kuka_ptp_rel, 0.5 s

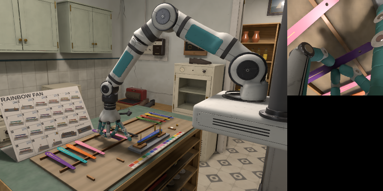R joints -13 53 91 0 36 -78, 623 130 53, 0 0 -100, -1 100 0, 14, tips 0 -15 133, 101 -33 139, 9 13 132, -8 12 133, -99 -32 141. Torso joints 820. Base. Camera -70 803 480, 58 -79 -21, -81 -59 2

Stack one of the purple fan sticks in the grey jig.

PTP_REL {A1 2.87, A2 -12.48, A3 15.36, A4 -0.82, A5 -2.84, A6 32.55}
GRIP(0.0)
SET_index({index_x -3.9, index_y 1.3, index_z 2.6})
